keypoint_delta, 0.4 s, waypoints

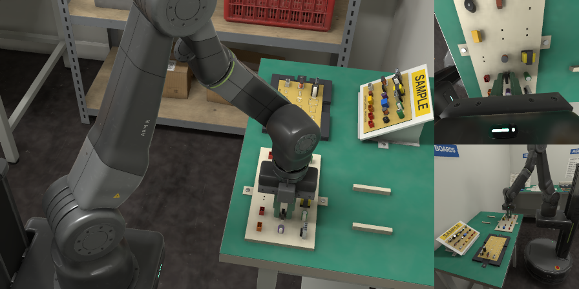R 148 945 784, 0 100 0, 98 0 -18, 14. Base. Camera 960, 1 69 72, 100 -1 0

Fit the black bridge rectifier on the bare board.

R500501500515499498487499503 B500500500
